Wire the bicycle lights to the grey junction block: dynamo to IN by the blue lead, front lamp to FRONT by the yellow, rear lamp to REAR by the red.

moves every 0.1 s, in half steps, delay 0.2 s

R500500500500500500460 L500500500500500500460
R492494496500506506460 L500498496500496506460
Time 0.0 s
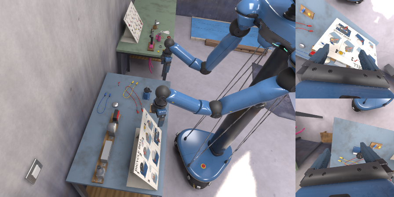C550 R554762551500600500526500403094e623729520 L533739411500600500526500403094e608705408

R477486491501516514460 L499498488499490516460
R459472480497534518500 L501498472495478520500
R436456469489552517500 L506496454493466518500
R420446460485564517460 L509494439489456517470
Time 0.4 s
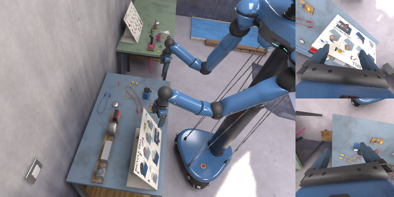C550 R551760550493600500517502401090e624729520 L532739409492600499531501405087e611708408

R412442457483572517461 L508496429485450517500
R410442457483576515500 L508496423481446517500
R408440461487576515500 L512494423479444517500
R410438463491576515500 L514492425477446517500
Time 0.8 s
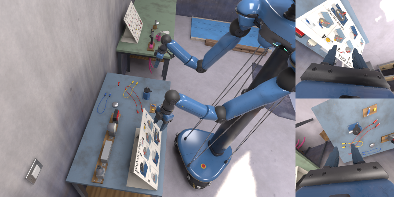C550 R533748541480598496467490406032e615726521 L534737395482597485562499422050e617713406

R412438463495578516500 L516492423473446515500
R416440464499576516500 L514490427473448511500
R420444468501572516500 L515492435476454507500
R435454475503558514500 L511494449480466505500
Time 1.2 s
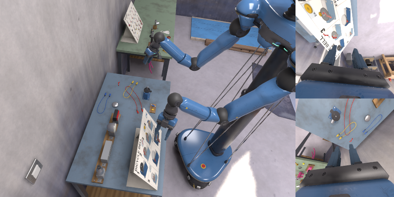C550 R513735533469595507422479440029e601720519 L537736378482589459589497454050e621716405

R459470482505540510500 L506496468486478503500
R479484491502522506500 L503496486492488502500
R494492498 L504496496
hold
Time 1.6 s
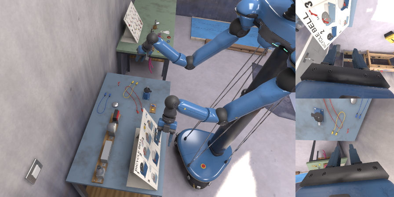C550 R500727528467592521408473473029e589713513 L539735369490583445597496477050e620715404

hold
hold
hold
hold
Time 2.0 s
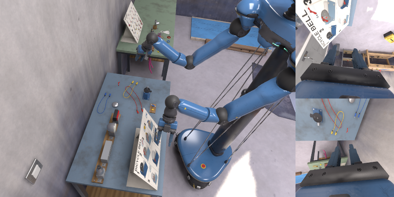C550 R500726528466592522407472475029e589713513 L539734369490582444597497478050e620715404

L498502500
hold
hold
L502498500
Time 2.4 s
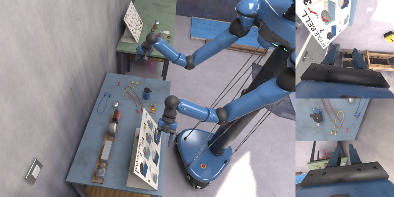C550 R500726528466592522407472474029e589713513 L539735368490582444597496477050e620715404

B502498499
B507493495
B513486490
B519480485
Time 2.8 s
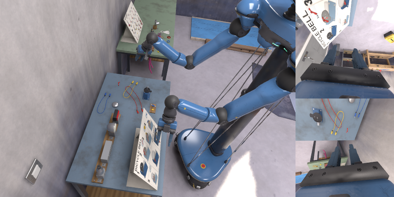C550 R500726529466592522407472475029e588713513 L538735369490582444597497477050e619715404

B523475482
B526472480
B527471479
B525473480
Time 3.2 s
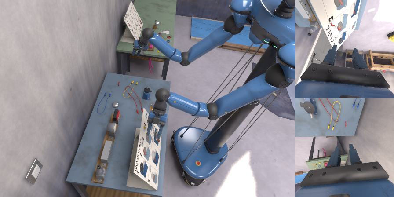C550 R492726544467592524406472479029e581713522 L523735382487582445596497472050e607715413

B521477483
B517482486
B512487490
B506494495
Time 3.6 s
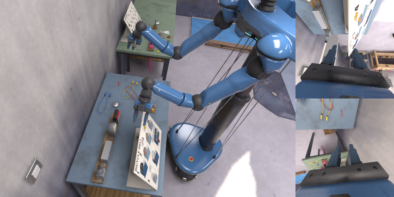C550 R483727564469592525405472485029e571713537 L504735401484582445594496467050e591715426

hold
hold
hold
hold
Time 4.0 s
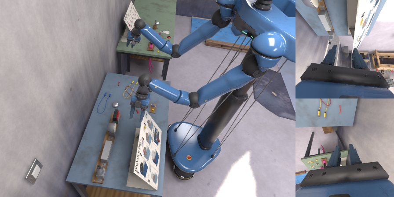C550 R482726568469592525405472486029e568713542 L501735405483582446594496466050e586715430

hold
hold
R492498502500506500500 L500504498498496494500
R486490497502514500500 L503510488495492488500
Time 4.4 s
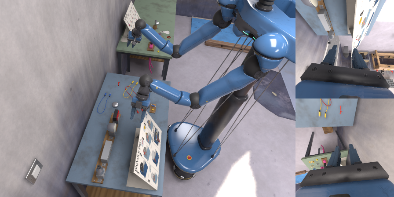C550 R483726567469592526405472486029e569713541 L502735404483582446594497466050e586715430

R474478493504524500500 L507516478493486478500
R462470492504534498500 L510524471490480466500
R455470490504540498500 L508526470490478462500
R456474492504538498500 L508526472490478464500
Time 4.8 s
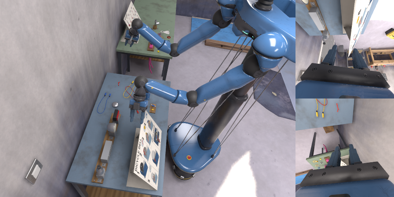C550 R478723567474591531404473499029e564709541 L503738401499581441595483474050e582712430

R468480496502528498500 L507518482495484472500
R484486497502518500500 L505508490497490482500
R496492500 L506502496
R502494500500502500500
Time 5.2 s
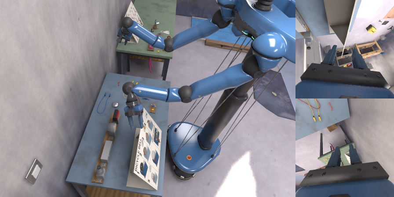C550 R469718566484591539406474522029e553697538 L504743396526574438591459489050e570700429

hold
R502498500
hold
hold
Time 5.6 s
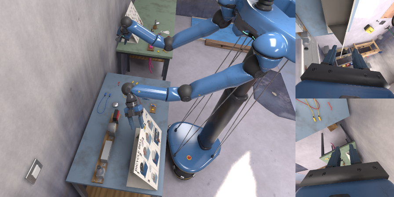C550 R470717566485591539407474524029e551695538 L505743396528574438590458490050e568698429

hold
hold
hold
hold
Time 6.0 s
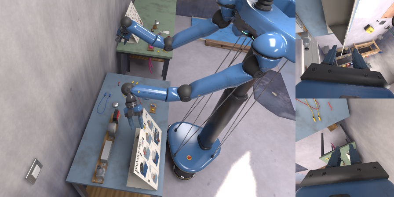C550 R469718566485591539406474524029e551696538 L504743396528574438590458490050e568698429

hold
L502500500
L504498500
R502500498
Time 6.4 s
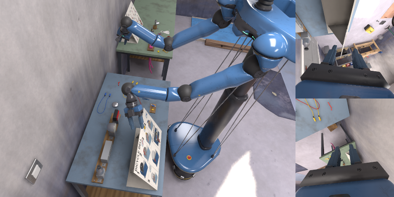C550 R469717566485591539406474524029e551696538 L504743396528574438590458490050e568698429

hold
hold
hold
L503512488500500494500
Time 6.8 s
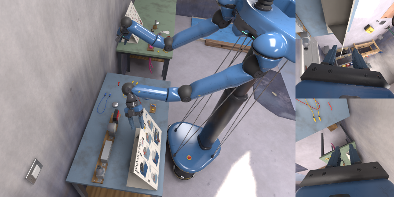C550 R469717565485591539406474524029e551696537 L505743396528574438590458490050e569699429

L505528478499498490500
L508538468501498488500
L514542461501500490500
L516540465500500494500
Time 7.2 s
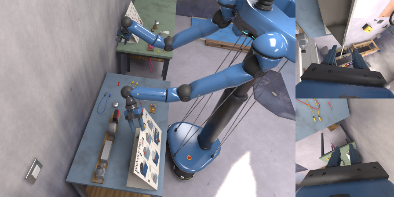C550 R470717566485591539406474524029e551696537 L506747392532572439588453491050e567697427

L516534471
L515526475
L513522481
L507512490
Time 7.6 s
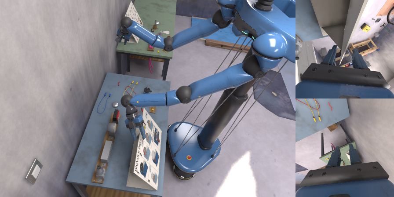C550 R469717565485591539406474524029e551696537 L509755385535571439586449491050e566695424

hold
hold
L500500500500500500460
L500500500500500500460
L500498500500500500460
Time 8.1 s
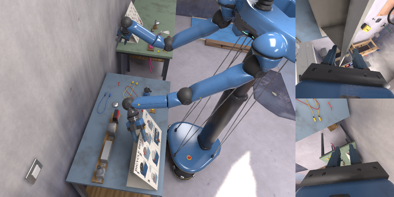C550 R469717565485591539406474524029e551696537 L510758383535571439586450491050e567697422

hold
L500498500500500500463
hold
hold
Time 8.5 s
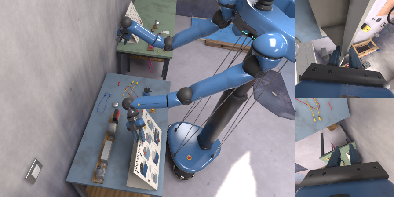C550 R469717565485591539406474524029e551696537 L510758383535571439586450491023e567697422

hold
hold
hold
L504486498
L510476493500504500500
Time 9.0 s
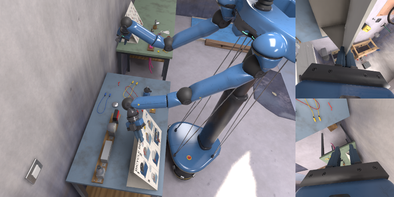C550 R469718565485591539406474524029e551696537 L510758383535571439586449491007e567697422

L525478481500514500500
L542486468500522500500
L554492453498532498500
L559496443498540500500
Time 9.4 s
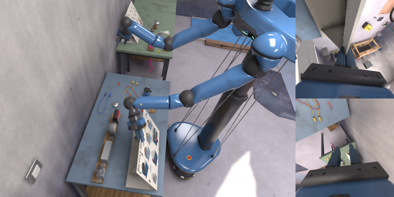C550 R469718565485591539406474524029e551696537 L512754381531572438586450486007e573704422

L555498441498548500500
L543496442500554498500
L529494446500556498500
R500500502 L520496453498558498500
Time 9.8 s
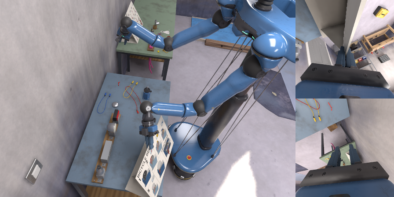C550 R469717565485591539406474524029e551696537 L524754369510571431578451461007e597722420

L514496457498556498500
L508496462500552498500
L504496468500552498500
L503496472498550500500
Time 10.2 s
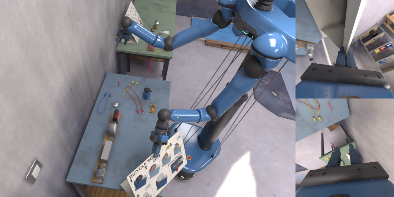C550 R469717566485591539406474524029e551696537 L529754358480571433553450431007e616729419

L501500476498544500500
L501504482498538498500
L499510488498526498500
L500516494500512498500
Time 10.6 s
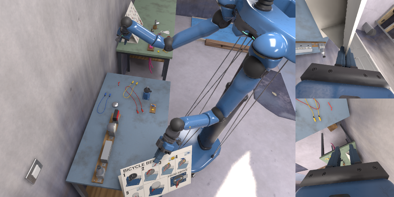C550 R470717565485591539406474524029e551696538 L529754351455571445524451416007e625731419

L502516500
hold
hold
hold
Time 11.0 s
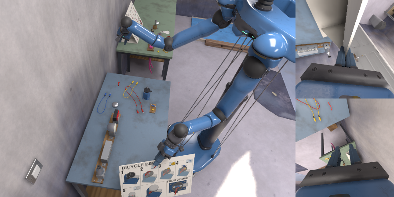C550 R470717566485591539406474524029e551696538 L529756350449571451513450414007e626731418

L502502498500500500529
hold
L500502498
hold
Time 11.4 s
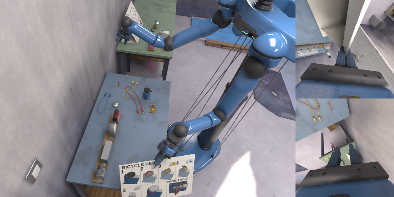C550 R470717566485591539406474524029e551696538 L529757350449571451513450414007e627731418

hold
hold
hold
R502500502 L504492506
R502504504 L513482513
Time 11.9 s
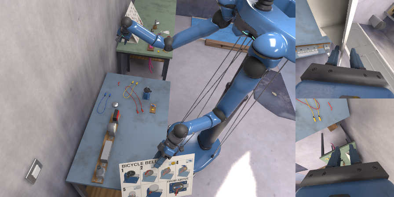C550 R469717565485591539406474524029e551696537 L529757350449571451513450414036e627731418

R505510510498502498500 L525466525
R509516516498502496500 L538450536
R513522523498502494500 L539444554502500500500
R515530527498504492500 L532448570508498500493
